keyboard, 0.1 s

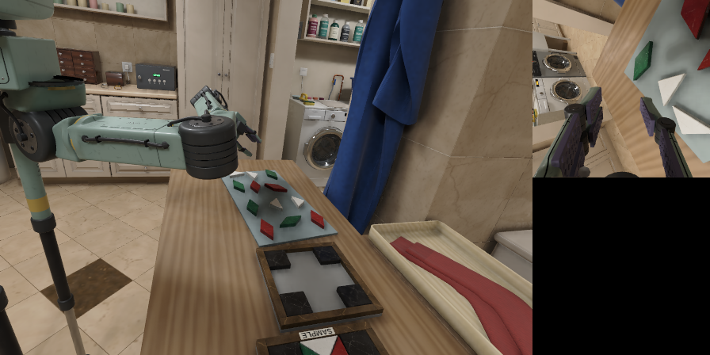R -25 294 936, 56 65 52, -34 75 -57, 47. Base. Camera 422, 4 40 91, 99 -10 0

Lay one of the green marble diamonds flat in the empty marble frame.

> d2 k1 j1
